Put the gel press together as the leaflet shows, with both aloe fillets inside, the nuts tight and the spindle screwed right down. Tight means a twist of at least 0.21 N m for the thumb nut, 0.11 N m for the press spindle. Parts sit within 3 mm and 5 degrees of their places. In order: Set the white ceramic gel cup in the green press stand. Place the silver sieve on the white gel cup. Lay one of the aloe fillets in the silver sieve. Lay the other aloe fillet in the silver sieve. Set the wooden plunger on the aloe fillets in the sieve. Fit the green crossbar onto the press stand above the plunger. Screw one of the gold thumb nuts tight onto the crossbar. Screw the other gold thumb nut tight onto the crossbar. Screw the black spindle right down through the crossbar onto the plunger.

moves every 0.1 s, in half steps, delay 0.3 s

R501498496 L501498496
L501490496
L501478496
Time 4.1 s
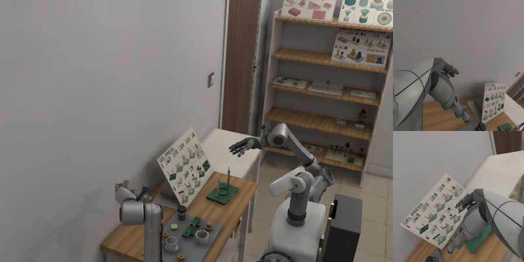C526 R557747693416544468479529594104t509490633i525612635m507613635r489613631e668778679 L449728575538545581586516451103t509510633i525388635m507387635r489387631e477790490

R502496498 L502454498
L502430498
L503416496
L503412496
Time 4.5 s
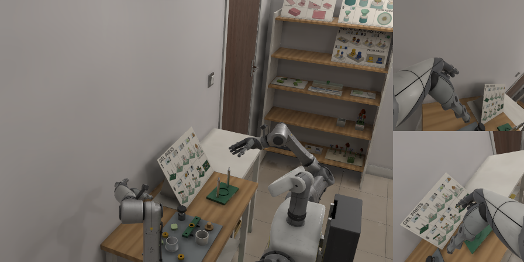C526 R557748693416544468479529594104t509490633i525612635m507613635r489613631e668778679 L449725575538545581586515451103t509510633i525388635m506387635r489387631e477788490

L501426496
L501448496
L501470496
hold
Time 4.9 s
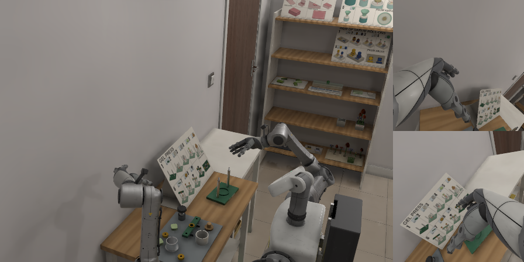C526 R557747693416544468479529594104t509490633i525612635m507613635r489613631e668778679 L449708575538545581586515451103t509510633i525388635m507387635r489387631e473774492

hold
hold
hold
L503498496
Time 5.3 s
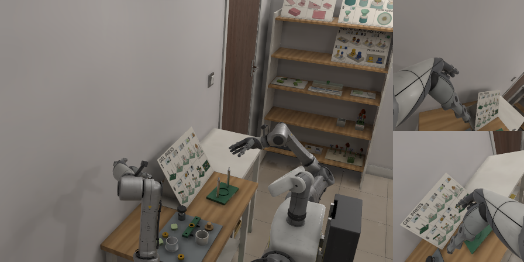C526 R557747693416544468479529594104t509490633i525612635m507613635r489613631e668778679 L449703575538545581586515451103t509510633i525388635m507387635r489387631e472767493

L503498494
hold
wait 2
R501496496 L503496496
R501488496e500490500 L503488496e501492506
